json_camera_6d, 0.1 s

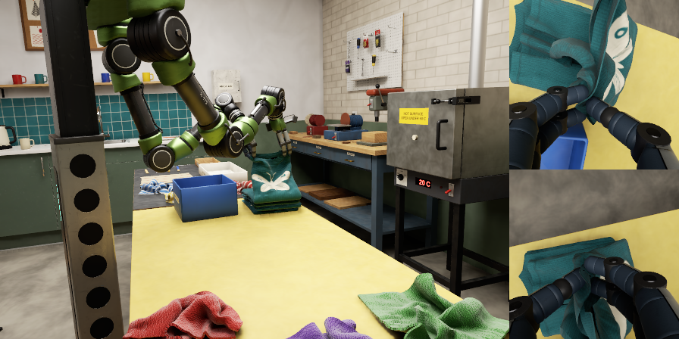R 129 -71 1531, 32 94 11, 16 6 -99, 0, tips 0 -14 143, 12 0 145, -12 0 145. L -5 -60 1500, 37 92 12, 42 -5 -91, 0, tips 0 0 144, 12 -14 146, -12 -14 146. Base. Camera 1227, -4 -98 -17
{"right": {"position": [0.129, -0.071, 1.531], "rotation": [0.934, -0.335, 0.127, 0.156, 0.061, -0.986], "gripper": 0.000, "thumb": [0.000, -0.014, 0.143], "index": [0.012, 0.000, 0.145], "middle": [-0.012, 0.000, 0.145]}, "left": {"position": [-0.005, -0.060, 1.500], "rotation": [0.832, -0.383, 0.402, 0.417, -0.049, -0.908], "gripper": 0.000, "thumb": [0.000, 0.000, 0.144], "index": [0.012, -0.014, 0.146], "middle": [-0.012, -0.014, 0.146]}, "base": [0.000, 0.000, 0.000]}

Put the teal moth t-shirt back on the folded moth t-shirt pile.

{"right": {"position": [0.124, -0.059, 1.555], "rotation": [0.932, -0.340, 0.128, 0.144, 0.024, -0.989], "gripper": 0.000, "thumb": [0.000, 0.006, 0.133], "index": [0.012, -0.017, 0.135], "middle": [-0.012, -0.016, 0.136]}, "left": {"position": [-0.010, -0.047, 1.525], "rotation": [0.835, -0.380, 0.397, 0.397, -0.082, -0.914], "gripper": 0.000, "thumb": [0.000, -0.022, 0.129], "index": [0.012, 0.005, 0.137], "middle": [-0.012, 0.006, 0.138]}, "base": [0.000, 0.000, 0.000]}
